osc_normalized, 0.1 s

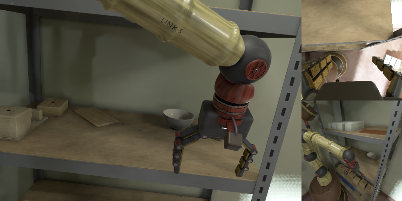R 449 -122 59, 20 20 -96, 69 -72 0, 132. Camera 21 -347 345, 67 69 -27, 73 -67 10

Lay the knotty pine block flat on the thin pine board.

[-0.040, 0.138, 0.000, 0.033, -0.024, -0.016, -1.00]
